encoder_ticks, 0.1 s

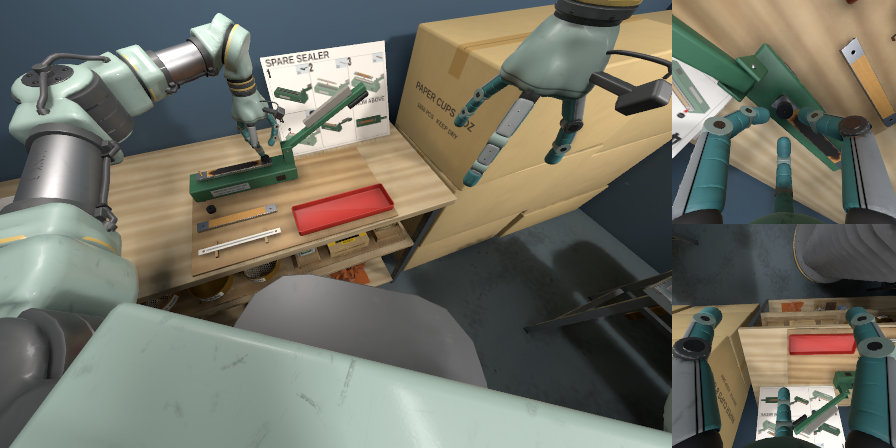R joints 113 36 -79 106 -116 137 114, 423 -160 329, 0 0 -100, 0 100 0, 142, tips 0 -82 147, 71 41 147, -71 41 147. L joints 96 43 -95 71 -121 110 -169, 593 340 136, 0 0 -100, -95 -31 0, 38, tips 0 27 146, 23 -14 146, -23 -14 146. Torso joints 361. Base. Camera 97 15 544, 55 12 -83, 21 -98 0
3336,2457,1145,3252,729,3602,3346,142,0,-82,147,71,41,147,-71,41,147,3136,2534,970,2852,667,3297,121,38,0,27,146,23,-14,146,-23,-14,146,361,0,0,2048

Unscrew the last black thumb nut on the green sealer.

3336,2457,1145,3252,729,3602,3345,142,0,-82,147,71,41,147,-71,41,147,3111,2534,970,2851,671,3267,94,38,0,27,146,23,-13,146,-24,-14,146,361,0,0,2048
